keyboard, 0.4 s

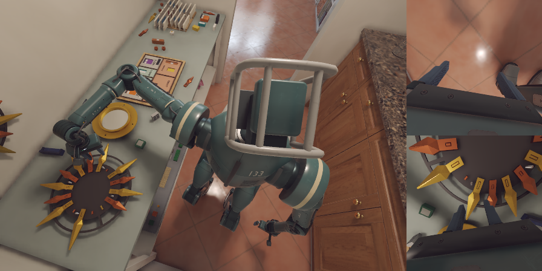R -431 762 306, 0 100 -1, -89 -1 -45, 43. L 475 1369 37, 1 100 0, -88 1 48, 110. Base. Camera 1664, 4 88 48, 100 -5 0

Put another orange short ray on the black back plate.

B -8 3 -4.5
